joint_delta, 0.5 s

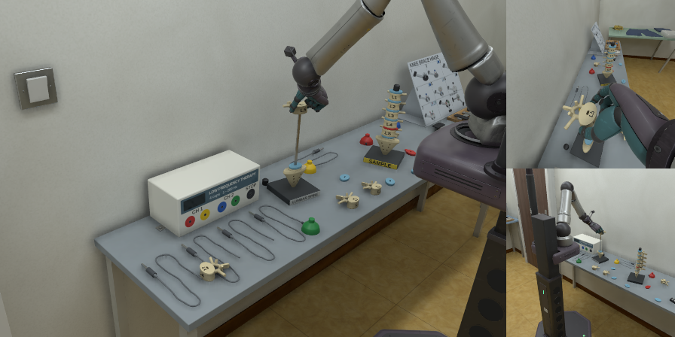R joints -37 41 -16 101 125 -50 -3, 578 60 305, 57 -8 -82, -14 -99 0, 31, tips 15 14 125, 15 76 125, 6 45 63, -10 43 56, -22 42 51. Torso joints 795. Base. Camera -314 1163 817, 62 -63 -46, -70 -72 4

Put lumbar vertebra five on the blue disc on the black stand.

R499542499498486523539485t501514498i501486498m500500500r500500500l501499500
